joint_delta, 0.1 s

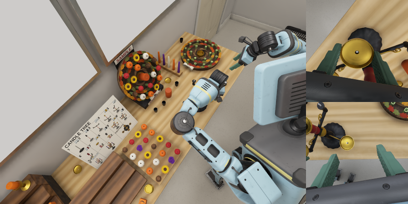R joints 125 41 -67 106 -90 95 35, 525 -159 346, 36 22 -91, 50 -87 -1, 70. L joints 130 20 -93 99 -77 90 38, 465 40 220, 0 0 -100, 65 76 0, 56. Torso joints 413. Base. Camera 200 515 1113, 44 -16 -88, -53 -84 -11

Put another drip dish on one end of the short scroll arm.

L494500497502494495502490 B500500500
